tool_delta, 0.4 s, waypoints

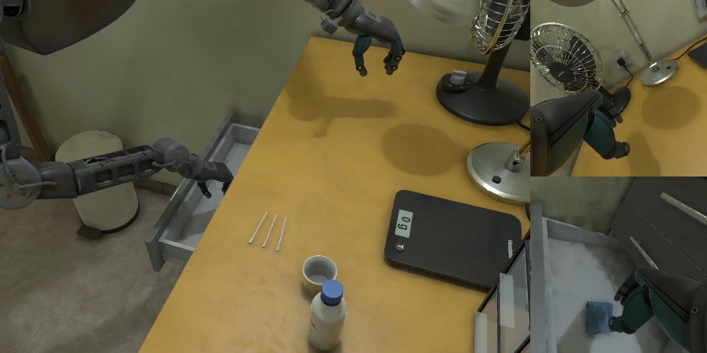R -137 958 890, 2 100 1, 92 -2 38, 30, tips 15 24 124, 21 70 126, 4 69 125, -12 70 121. L 234 538 853, 14 99 7, -99 14 -2, 37, tips 15 -20 124, 21 -73 126, 4 -73 126, -12 -73 122. Base. Camera 1561, 0 71 70, 100 0 0

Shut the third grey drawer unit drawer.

R507434472490497546501t500500500i500500500m500500500r500500500 L500500500500500500501t500500500i500500500m500500500r500500500 B500500500
